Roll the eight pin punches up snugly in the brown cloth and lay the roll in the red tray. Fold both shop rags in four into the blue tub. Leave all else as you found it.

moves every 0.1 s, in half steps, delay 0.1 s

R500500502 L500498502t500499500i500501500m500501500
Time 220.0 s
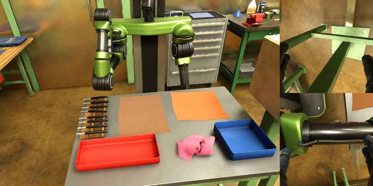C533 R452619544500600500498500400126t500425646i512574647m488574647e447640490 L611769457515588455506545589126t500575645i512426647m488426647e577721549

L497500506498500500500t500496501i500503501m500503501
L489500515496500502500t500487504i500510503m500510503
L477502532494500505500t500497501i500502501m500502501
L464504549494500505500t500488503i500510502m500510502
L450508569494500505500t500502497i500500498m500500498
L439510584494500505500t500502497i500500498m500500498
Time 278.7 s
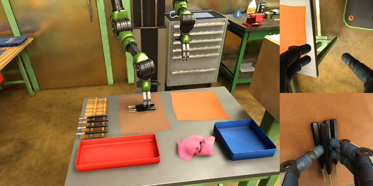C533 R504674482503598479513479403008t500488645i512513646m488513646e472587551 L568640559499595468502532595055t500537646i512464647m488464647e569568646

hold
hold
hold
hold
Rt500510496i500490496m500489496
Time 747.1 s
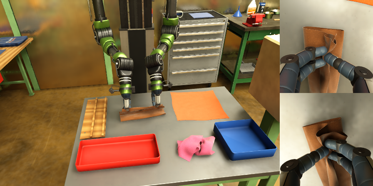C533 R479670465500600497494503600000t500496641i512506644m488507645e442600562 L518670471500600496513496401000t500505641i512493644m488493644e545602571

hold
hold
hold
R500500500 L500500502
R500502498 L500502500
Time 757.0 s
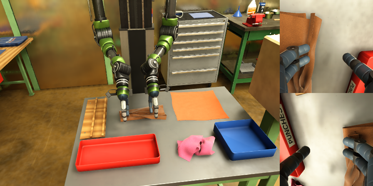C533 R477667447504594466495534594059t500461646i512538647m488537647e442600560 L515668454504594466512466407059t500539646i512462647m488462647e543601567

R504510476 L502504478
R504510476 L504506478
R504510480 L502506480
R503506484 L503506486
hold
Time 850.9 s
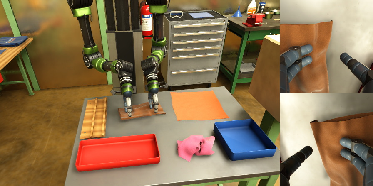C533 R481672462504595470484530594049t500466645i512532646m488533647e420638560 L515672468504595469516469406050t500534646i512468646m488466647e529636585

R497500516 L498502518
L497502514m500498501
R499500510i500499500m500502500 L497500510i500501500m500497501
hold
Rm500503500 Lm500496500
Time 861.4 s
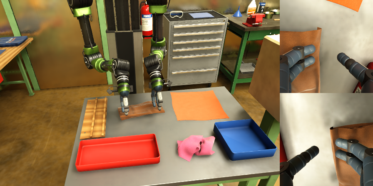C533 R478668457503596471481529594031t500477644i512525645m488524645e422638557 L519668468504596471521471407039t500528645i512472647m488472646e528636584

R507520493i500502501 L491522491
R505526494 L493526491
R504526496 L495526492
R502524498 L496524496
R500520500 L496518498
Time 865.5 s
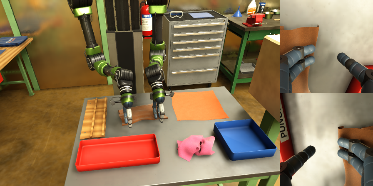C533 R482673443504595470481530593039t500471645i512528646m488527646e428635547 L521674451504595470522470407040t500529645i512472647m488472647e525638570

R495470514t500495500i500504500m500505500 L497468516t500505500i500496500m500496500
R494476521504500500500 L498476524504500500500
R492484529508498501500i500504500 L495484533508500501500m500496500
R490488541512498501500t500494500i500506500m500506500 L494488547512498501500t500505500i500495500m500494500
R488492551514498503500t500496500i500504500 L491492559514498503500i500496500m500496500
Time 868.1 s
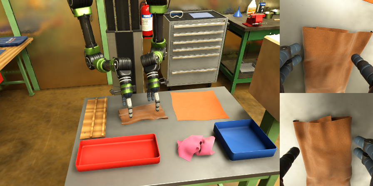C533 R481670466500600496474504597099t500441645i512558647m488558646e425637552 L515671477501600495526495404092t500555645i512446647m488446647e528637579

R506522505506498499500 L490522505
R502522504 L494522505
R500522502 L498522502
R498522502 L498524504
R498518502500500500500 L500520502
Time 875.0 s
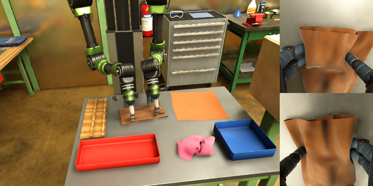C533 R483677464498600506474494596073t500455646i512543647m488548646e429635546 L514677475499600505527505404068t500543646i512456647m488459647e526638572

hold
hold
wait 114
R500500500500500500500t500501500i500500499 L498500500502500502500
R500500500502500500500t500498500i500502500m500498500 L500500498504500502500t500498500i500503500
R500500498t500495500i500505500m500501500 Lt500500499i500502500m500498500
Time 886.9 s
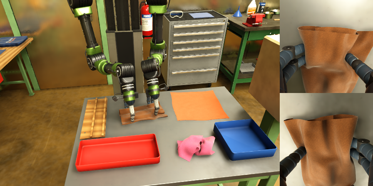C533 R483677464498600506474494596074t500455646i512544647m488549646e429635546 L514677475498600506527506404068t500543646i512456647m488459647e526638572

R502500496t500495500i500505500 L500500496t500503500i500499500m500496500
R502500496t500493500i500507500m500503501 L500500496t500509500i500494500m500491500
R502500496t500495500i500504500 L502500496t500505500i500498500m500496500
R502500496t500494500i500505500m500504501 L502500496t500509500i500493500m500492500
R500500496t500493500i500505500m500504500 L502500496i500496500m500495500
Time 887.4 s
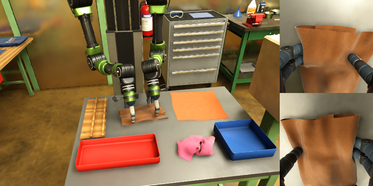C533 R483677463498600507474493596088t500447646i512551647m488553647e430635545 L514677474498600507527507404079t500549646i512452647m488453647e526638571

R500500496t500493500i500505500m500504500 L502500496t500510500i500494500m500493500
R500500496t500492500i500505500m500504500 L502500496t500508499i500496500m500495499
R502500496t500494500 L502500496t500509499i500495500m500495500
R502500496t500494499i500504500m500503500 L499498494t500508499i500494500m500495500
R502498496 L499498494t500506499m500496500
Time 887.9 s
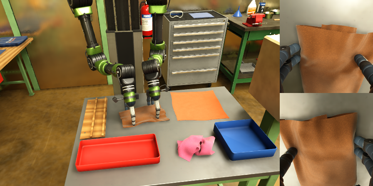C533 R483677462498600506474493596104t500437646i512558647m488559647e430635544 L515677473498600507527507404100t500562645i512444647m488444647e525638570

R502498496t500498499 L500498496
Lt500501500
Rt500506501i500497500m500497500 L500498500t500496501
Rt500510503i500494501m500494501 Lt500495501
R498500500t500512502i500492501m500492501
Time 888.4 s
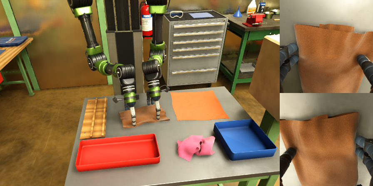C533 R484677461498600507474493596105t500437645i512558647m488561647e431634543 L515677472498600507527507404106t500564645i512441647m488441647e525638569

Rt500507501i500495500m500494501
Rt500502500i500499500m500496500 Lt500495501i500503500m500503500
Ri500500499 Lt500491502i500506501m500506501
Lt500492501m500506501
Rt500499499 Lt500496500i500504500m500504500
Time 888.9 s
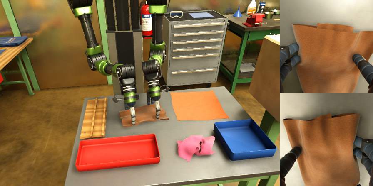C533 R484677461498600506474494596093t500445647i512553647m488557647e431634543 L515677472498600507527507404094t500556647i512444647m488445647e525638569

Ri500501500 Li500502500m500501500
Lm500501499
hold
R500500502m500498500 Lt500501500
Ri500499500 Li500501500
R500498502498500500500t500499500i500501500m500499500 L500498502498502500500i500500499m500499500
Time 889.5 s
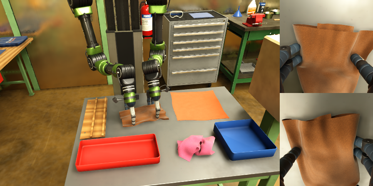C533 R484677461498600506474493596094t500444646i512554647m488556647e430634543 L515677472498600507527507404090t500554646i512446647m488448647e525638569

R498494504496500500500i500502500 L498494504494502499500t500502499m500498500
R499490506494500499500t500494500i500508500m500505500 L499490506492500497500t500507499i500495499m500493500
R499486506494500499500t500498500i500504500m500501500 L499486506490500497500t500503500i500498500m500497500
R499482506t500498500i500503500m500502500 L499482506t500503500i500498500m500497500
R498478502t500501500m500499500 L498478502t500498500i500502500m500501500
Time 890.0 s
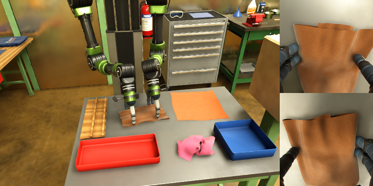C533 R484676461499600504474496596101t500440646i512559647m488559647e430635545 L515676473499600503527504404098t500559646i512443646m488443647e526638571

R500476498t500506501i500496501m500495501 L498476498500498500500t500496500i500504500m500503500
R501474494t500500499i500501500m500500499 L499474494t500499500i500501500m500501500
R501476492t500503499i500497499m500496499 L499476490502498500500t500498500i500503500m500502500
R501480492t500503499i500498499m500497499 L499478490t500488501i500510501m500509501
R499486494t500505500i500497499m500495500 L499484492t500496500i500505500m500505500
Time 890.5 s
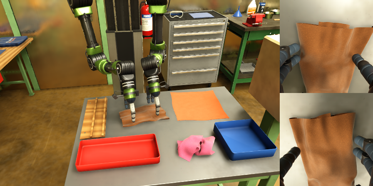C533 R484671460499600503474497596097t500443645i512558647m488556646e430634544 L515671472499600502527502404094t500556646i512445646m488445647e525638569

R501490494t500505500i500495500m500495500 L499490494t500500499i500501500m500500499
R501496494498500498500t500505500i500495500m500494500 L499496494498500500500t500493500i500507500m500506500
R501498494496498498500t500506500i500495500m500494500 L499498492t500496500i500504500m500504500
R499500494t500505500i500495500m500494500 L499500492496500498500t500495500i500505500m500505500
R499498494496498498500t500505500i500495500m500495500 L499498492496498498500t500497500i500503500
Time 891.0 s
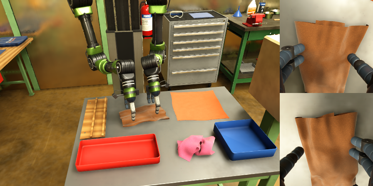C533 R484670459499600502473498596081t500451645i512551646m488548646e431634543 L515670470499600502528502404076t500546646i512455647m488453647e525639567

R501498494496500498500t500505500i500495500m500495500 L499498492494498499500t500489499i500509500m500508500
R501498494494500499500t500505500i500495500m500495500 L499498492t500496500i500504500m500505500
R501498494t500505500i500495500m500495500 L499500492494500499500t500497500i500504500m500505500
R501500494494500499500t500505500i500495500m500495500 L499500492t500495500i500504500m500503500
R501498494t500505500i500495500m500495500 L499500494496500498500t500487498i500510499m500509499
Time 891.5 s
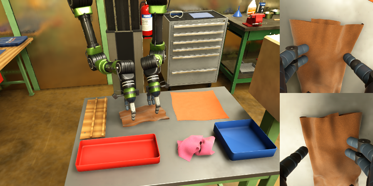C533 R485670457500600499473501596066t500458645i512544646m488540646e431634543 L515670468500600499528499404063t500540646i512461647m488459647e525639567

R501500494496500498500t500505500i500493500m500495500 L499498494496500498500t500496500i500504500m500505500
R502498496496498498500t500505500i500495500m500495500 L501498494496500498500t500499500i500504500m500505500
R502498496494498499500t500505500i500494500m500495500 L501498494496500498500t500497500i500502500
R502498496t500505500i500495500m500495500 L501500494496500498500t500499500i500501500m500501500
R502498496496500498500t500505500i500494500m500496500 L499500494494500499500t500498500i500502500m500502500
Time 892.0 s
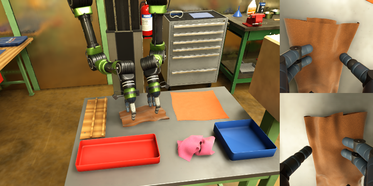C533 R485670455501600496472504596051t500466645i512536646m488533646e431634543 L515670466501600496528496404047t500532645i512468647m488467647e525639567

R502498496496500498500t500505500i500495500m500495500 L499500494t500491498i500508499m500508499
R500500496496500498500t500505500i500495500m500496500 L500498496494500499500t500496500i500505500m500505500
R500502496494500499500t500505500i500495500m500496500 L500500496494500499500t500497501i500504500m500505500
R500506496492500497500t500505500i500495500m500496500 L500504498492500497500t500498501i500504500m500504500
R500508498490500497500t500505500i500495500m500496500 L498508498490500497500t500496500i500504500m500504500
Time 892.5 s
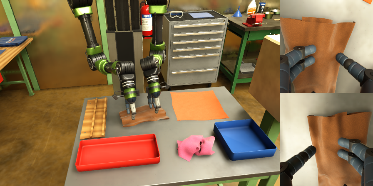C533 R486670454502600493472507596037t500474645i512528647m488527646e431634543 L515670465502600493528493404036t500526645i512474646m488473646e525639567

R500512500488500497500t500503500i500495500m500496500 L498512498490500497500t500497500i500504500m500504500
R498512502490500497500i500499500m500499500 L498514500490500497500m500504500
R498514502t500508498i500494499m500494499 L500514502494500499500t500493498i500505499m500505499
R500510500t500501500i500499500m500501500 L500512502t500500501i500500501m500500501
R500510500t500506498i500494499m500495499 L500510500t500497500i500502500m500502500
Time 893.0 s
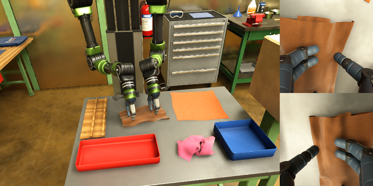C533 R486672454504599487472514595025t500480645i512522646m488522646e429635546 L515672464504599487528486405025t500521645i512479646m488479646e526638571

R500508500t500496501i500500501m500500501 L500508500t500503501i500499501m500500501
R498506502 L500506502
L498504502
Ri500501500 Li500499500
Lm500499500
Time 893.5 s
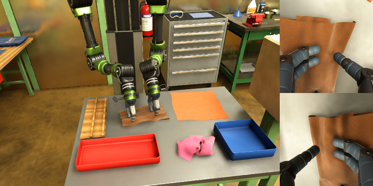C533 R486674453504599486472514595025t500479645i512520647m488521647e428635547 L515674464504599486528486405025t500522645i512480646m488480647e526638571

hold
hold
Li500498501
Li500497501m500498501
hold
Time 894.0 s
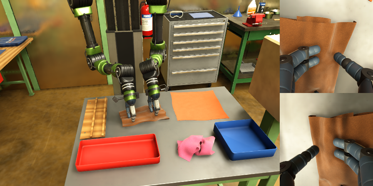C533 R486674453504599486472514595025t500478645i512521647m488521647e428635547 L515674464504599486528486405024t500522645i512481646m488480646e526638571

hold
Li500497501m500498501
hold
R500500502498500500500 L500504504498500500500i500497501m500497501
R498502504496500498500 L499504506496500498500
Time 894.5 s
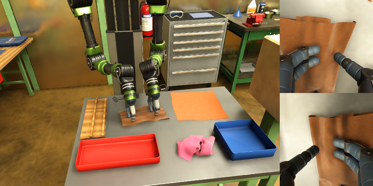C533 R486674453504599486472514595025t500478645i512521647m488521647e428635547 L515674464504599486528486405025t500522645i512480646m488480646e526638571

R497502510494500499500 L497504510
R495502516 L495504516
R494500521 L494504523i500497502
R494498525 L492500527i500498501m500499500
R492500527 L490500529i500500501
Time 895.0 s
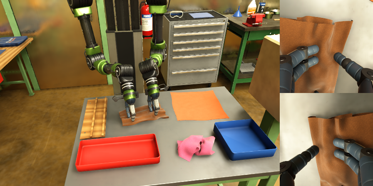C533 R485674455505599484472517595025t500478645i512521647m488521647e427636549 L515674465505599485528484405027t500522645i512478647m488479647e527638573

R492500527 L490500529i500501500
R492500525 L492502529m500498501
R492500525 L492502529i500500499
R492500525i500503501 L492502529
R492502527 L492502529i500498500m500496502
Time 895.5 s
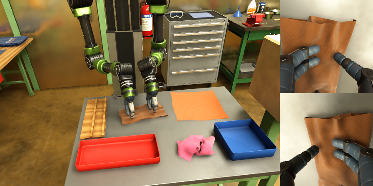C533 R484674460505599484472517595024t500478645i512519646m488520647e424637553 L513674470505599484528484405024t500522645i512480647m488481646e528638578

R492502527502500502500i500504501 L492502529502500500500
R492504527506500501500i500505501m500501500 L492504529506500501500m500495502
R492504527510500503500 L492504529510500503500i500497501
R492506527512500503500i500506502 L492506529512500503500i500497501
R492506527512500503500m500503501 L490506529512500503500i500499500
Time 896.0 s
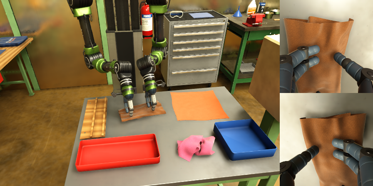C533 R482674465504599486472515595024t500478645i512519645m488519646e423638556 L512674476504599487528486405025t500522645i512479646m488480647e530637581

R492506527512500503500 L490506529514500503500m500495501
R494504523512500503500i500501501m500505502 L492506527512500503500m500494502
R495504516m500505502 Li500499501m500494502
Rm500501500 Lm500496501
Ri500501500m500499499 Li500497502m500498500
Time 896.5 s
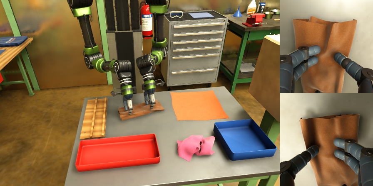C533 R481675469502600494472506596027t500478645i512522647m488522647e423638556 L510674481502600495528494404026t500522645i512481645m488477648e530637581

Li500496502m500499500
Ri500501500m500499500
Li500496502m500502499
Lm500503499
Ri500501500 Li500501500
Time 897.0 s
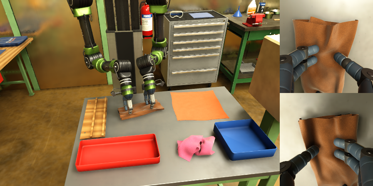C533 R481675470502600495472506596026t500478645i512522647m488521647e423638556 L510675481501600495528495404028t500522645i512478647m488477647e530637581

Ri500500499 L500498502
Li500502499
hold
Ri500499500
hold
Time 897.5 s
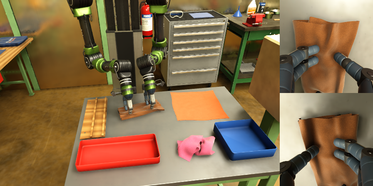C533 R481675470502600495472506596026t500478645i512521646m488521647e422638556 L510675481501600495528495404026t500522645i512479647m488479647e530637581

L498496502
R500492502 L498492502
R500486502 L498486502
R500480502502500502500 L498480502
R500476502t500498500i500502500m500502500 L498476502t500502500i500498500m500499500
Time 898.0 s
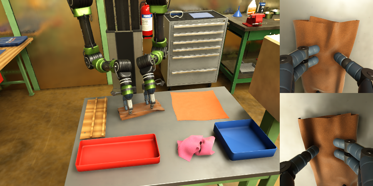C533 R481674470502600495472506596025t500478645i512521646m488521647e423638556 L510674481501600495528495404026t500522645i512479647m488479647e530637581

R500476502504498502500 L498476502502500500500
R500476502504498502500t500496500i500504500m500504500 L496478502504498502500t500504500i500496500m500497500
R500480502504498502500 L496480502506498501500m500497500
R500482504506498501500t500496500i500504500m500504500 L496482504506498501500t500504500i500496500m500495500
R500484504 L498484502506498501500i500497500
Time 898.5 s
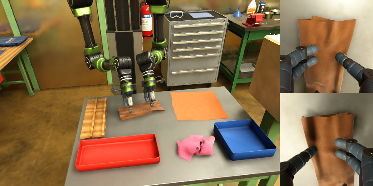C533 R481670470501600497471503596032t500474645i512524646m488524647e424637554 L510670481501600497529497404032t500526646i512476647m488476647e529637579

R500488504504498502500t500496500i500505500m500505500 L498488502504498502500t500504500i500495500m500495500
L498492502
R498496504502498502500t500495500i500506500m500505500 L496496504502498500500t500505500i500495500m500495500
R498498504502498500500i500504500 Li500496500
Rt500495500i500505500m500505500 Lt500505500i500495500m500495500
